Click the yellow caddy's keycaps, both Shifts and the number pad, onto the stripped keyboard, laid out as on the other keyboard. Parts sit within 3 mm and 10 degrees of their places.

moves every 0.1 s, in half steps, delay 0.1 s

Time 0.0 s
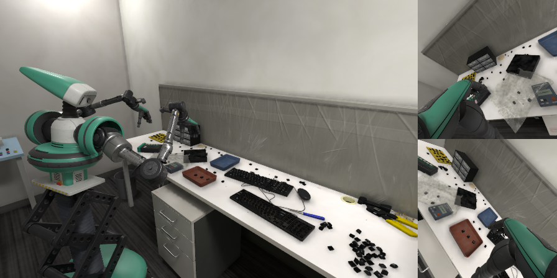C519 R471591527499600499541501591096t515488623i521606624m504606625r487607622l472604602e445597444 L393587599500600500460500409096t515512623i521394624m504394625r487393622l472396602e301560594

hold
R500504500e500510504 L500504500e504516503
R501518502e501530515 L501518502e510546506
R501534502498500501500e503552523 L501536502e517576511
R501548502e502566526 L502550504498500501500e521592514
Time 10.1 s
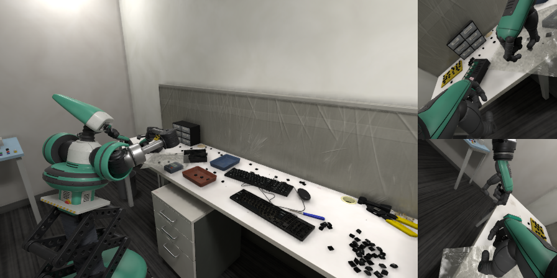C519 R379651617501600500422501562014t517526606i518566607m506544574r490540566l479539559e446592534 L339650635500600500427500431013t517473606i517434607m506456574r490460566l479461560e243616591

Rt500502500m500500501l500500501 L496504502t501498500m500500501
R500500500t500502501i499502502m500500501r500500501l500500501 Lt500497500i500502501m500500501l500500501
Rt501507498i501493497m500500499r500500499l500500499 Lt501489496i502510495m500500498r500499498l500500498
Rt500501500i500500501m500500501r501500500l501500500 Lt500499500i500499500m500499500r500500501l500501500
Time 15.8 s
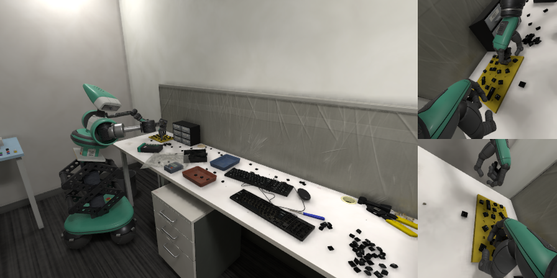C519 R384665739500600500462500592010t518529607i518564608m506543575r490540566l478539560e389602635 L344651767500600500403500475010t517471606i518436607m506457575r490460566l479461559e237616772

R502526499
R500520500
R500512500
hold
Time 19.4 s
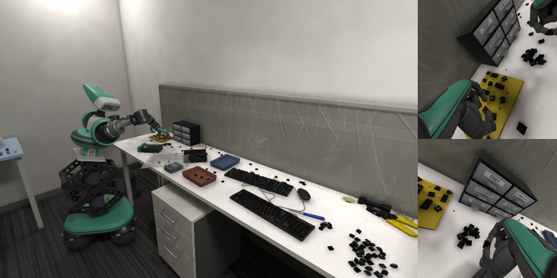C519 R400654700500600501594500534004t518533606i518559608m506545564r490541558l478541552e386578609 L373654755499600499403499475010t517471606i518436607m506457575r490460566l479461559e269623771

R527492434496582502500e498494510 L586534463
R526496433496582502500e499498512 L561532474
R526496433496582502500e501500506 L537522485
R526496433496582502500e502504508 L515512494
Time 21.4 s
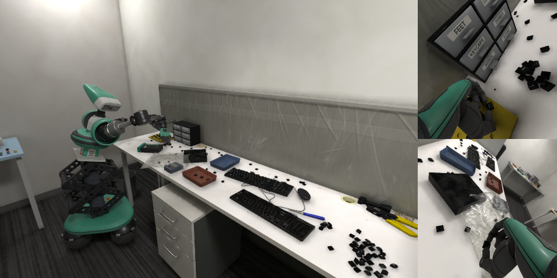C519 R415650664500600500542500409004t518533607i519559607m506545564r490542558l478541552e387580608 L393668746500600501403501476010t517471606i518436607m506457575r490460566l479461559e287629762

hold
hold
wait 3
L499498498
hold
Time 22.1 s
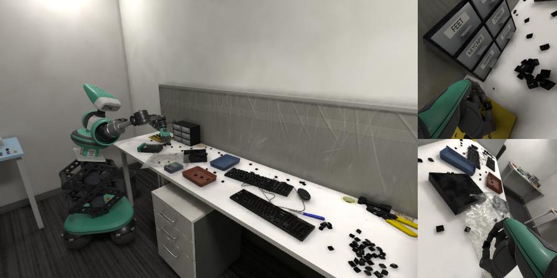C519 R415650664500600499542500409004t517532607i519558607m506545564r490542558l478541552e387580608 L393669746500600501403501476010t517471606i518436607m506457575r490460566l479461559e287629762

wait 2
Lt500495500i500504500
hold
Li500505500
Li501505500
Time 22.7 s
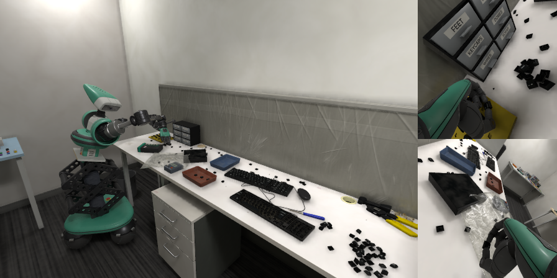C519 R415650664500600500542500409004t517532607i519558607m506545564r490542558l478541552e387580608 L393669745500600501403501476004t517467606i518439608m506457574r490460566l479461559e287629762

Lt500502500i500501500
Lt500499498i500502498m500500498r500500498l500500498
Li500502498m500500497r500500497l501500497
Lt501496499i501504499m500500497
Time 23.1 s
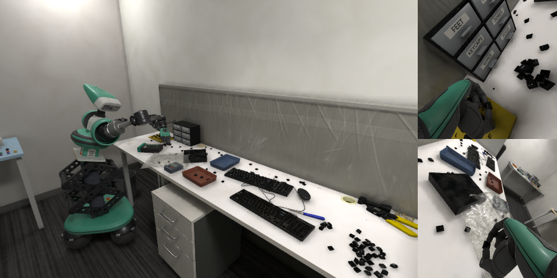C519 R415650664500600500542500409004t517532607i519558607m506545564r490542558l478541552e387580608 L393669745500600501403501476004t517468606i518440607m506457574r490460565l478461559e287629762

Lm500500497r500500497l501499497
Lm500500497r500500497
Lt500496499m500500497l500500498
L500492500i500504498m500500497r500500497l500500498
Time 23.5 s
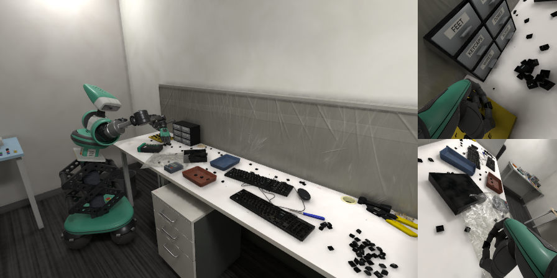C519 R415650664500600500542500409004t517532607i519558607m506545564r490542558l478541552e387580608 L393669745500600501403501476003t518467606i519441608m506457570r491460562l479460555e287629762

L500478500m500500497l500500498
L498464496500504500500e502480504
Rt501505497i500497498 L495458489500514500500m500499498r499499498l500499499e498476505
L486456478500534500500
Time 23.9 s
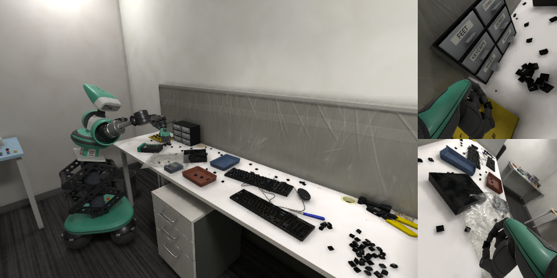C519 R415650664500600500542500409004t517532607i519558607m506545564r490542558l478541552e387580608 L393664745500600501403501478003t517467606i518441608m506457566r491460559l479460553e288627762

L478460462498558501500
L474466453498574501500m500500499r500498499
L473468447498580501500
L470470446498582501500
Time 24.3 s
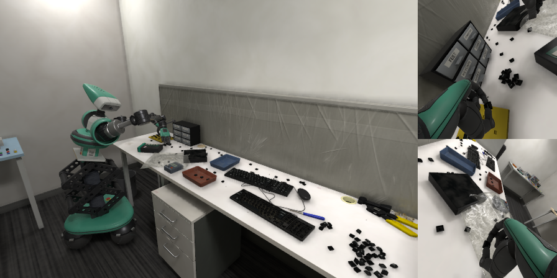C519 R415650664500600499542500409004t518533606i518559607m506545564r490542558l478541552e387579608 L388656737500600500402500521003t517467606i518441608m506456565r490458558l478459553e286624764

L470476446500582500500
L473482447500582500500
L473488447498582501500
L476492454498570501500e531496482
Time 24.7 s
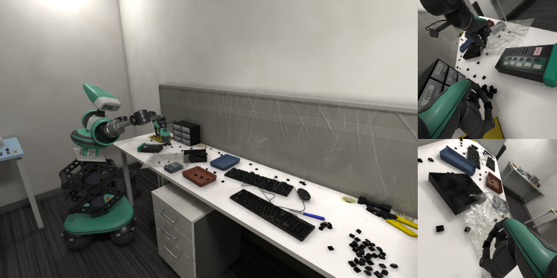C519 R415650664500600499542500409004t518533606i518559607m506545564r490542558l478541552e387579608 L383651726500600501431500572003t517467606i518441608m506456565r490458557l478459553e289624762

L482494464498552501500e525494487
L487494480500532500500
hold
hold
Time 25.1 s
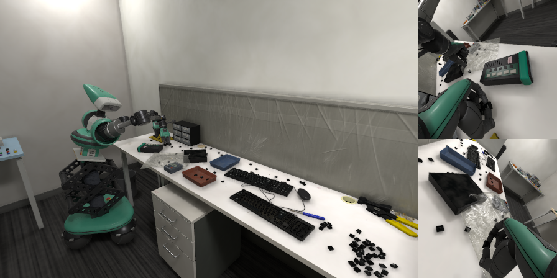C519 R415651664500600499542500409004t518533606i518559607m506545564r490542558l478541552e387580608 L379650719500600500457500590003t517467606i518441608m506456565r490458557l478459553e294623759

hold
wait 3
L500502500
hold
hold
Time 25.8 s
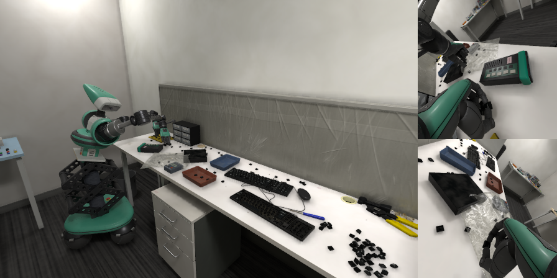C519 R415650664500600500542500409004t518533606i518559607m506545564r490542558l478541552e387580608 L379650719500600500458500591003t517467606i518441608m506456565r490458557l478459553e294623759

hold
B500499500
B499495500
B499490501
B498485502
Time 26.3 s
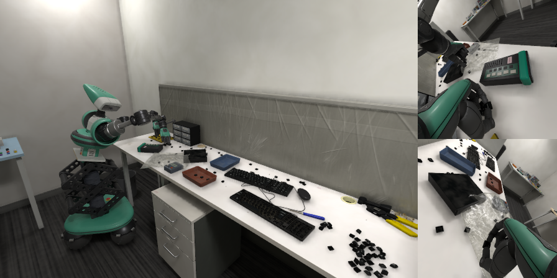C519 R415650664500600499542499409004t518533606i518559607m506545564r490542558l478541552e387580607 L380651719500600500458500591003t517467606i518441608m506456565r490458557l478459553e294624759

B497481502
B497476502
B497471503
B496466504
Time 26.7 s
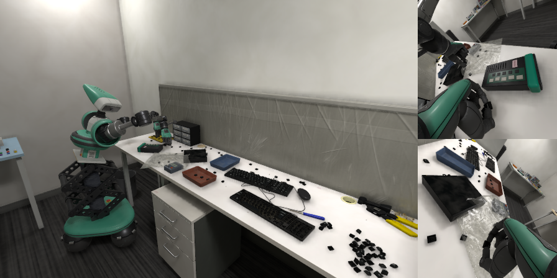C519 R420650657500600499542499409004t518533606i518559607m506545564r490542558l478541552e391580601 L383650711500600500458500591003t517467606i518441608m506456565r490458557l478459553e298624752

B495462504
B494458504
B494454505
B494451506
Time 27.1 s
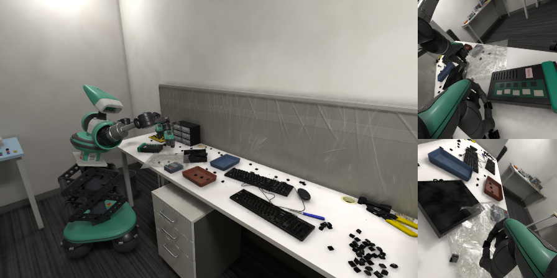C519 R427650646500600499543500410004t518533606i518559607m506545564r490542558l478541552e400580589 L390650700500600500457500590003t517467606i518441608m506456565r490458557l478459553e304624739

B494447506
B493444506
B492441506
Rt500503499 B492439506
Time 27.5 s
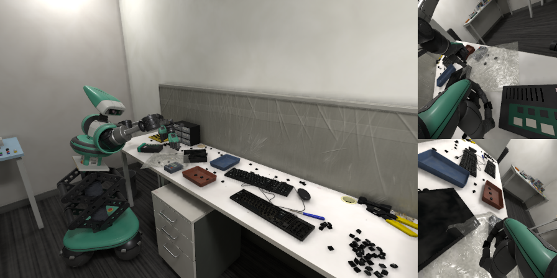C519 R438650629500600499545499411004t518533606i518559607m506545564r490542558l478541552e412580572 L400651683500600500455500589003t517467606i518441608m506456565r490458557l478459553e314624720

B492437507
B492435507
B492433507
B492432507
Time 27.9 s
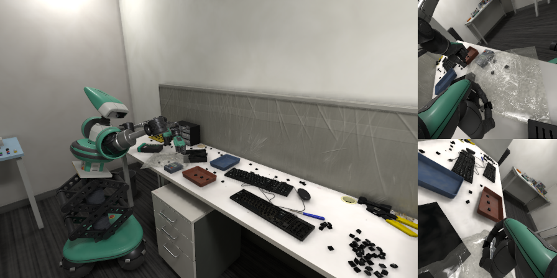C519 R451650609500600499546500411004t518533607i518559607m506545564r490542558l478541552e426580552 L413650662500600500453500588003t517467606i518441608m506456565r490458557l478459553e325624698

B491432507
B491431507
B491431508
B492432508
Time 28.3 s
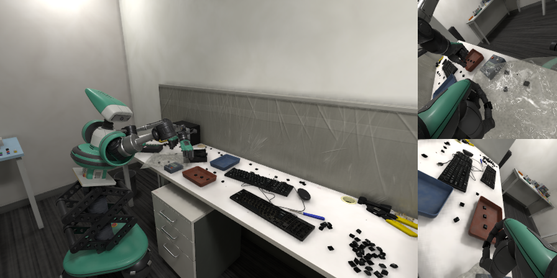C519 R467650588500600499548500412004t518533607i518559607m506545564r490542558l478541552e443580530 L427650640500600500451500587003t517467606i518441608m506456565r490458557l478459553e339624674

B492433507
B492434506
B492436507
B492438507
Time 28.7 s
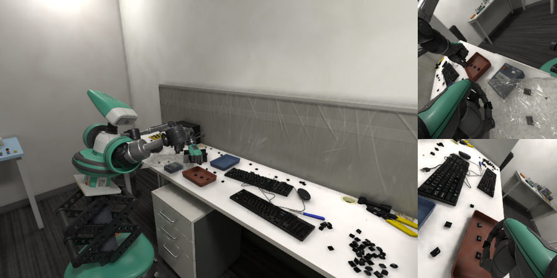C519 R482650567500600499550500413004t518533607i518559607m506545564r490542558l478541552e460580509 L441650619500600500450500586003t517467606i518441608m506456565r490458557l478459553e353624650

B492440507
B492442506
B493445506
B494448505
